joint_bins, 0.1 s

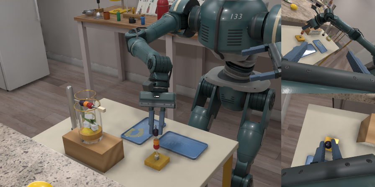R joints 84 7 -84 64 -114 66 34, 635 41 125, 46 22 -86, 44 -90 1, 18. L joints 0 31 36 143 -79 80 1, 338 209 278, 53 -82 -20, -74 -57 37, 110. Torso joints 392. Base. Camera 1349 583 695, -69 -57 -44, -62 78 -6

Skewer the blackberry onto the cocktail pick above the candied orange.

127 128 127 128 127 127 128 64 128 128 128 128 128 128 128 255 128 128 128 128
